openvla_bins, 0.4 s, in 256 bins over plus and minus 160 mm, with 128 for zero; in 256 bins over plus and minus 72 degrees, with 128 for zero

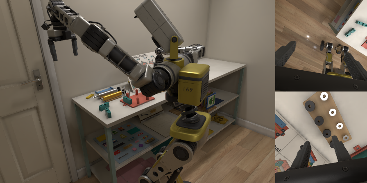R 177 -130 1618, 3 89 45, 17 44 -88, 48. L -341 -171 933, 5 92 38, 52 -35 78, 110. Base. Camera 622, -5 -92 -38

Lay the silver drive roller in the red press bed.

128 128 128 128 128 128 111 128 128 128 128 128 128 255 124 128 132
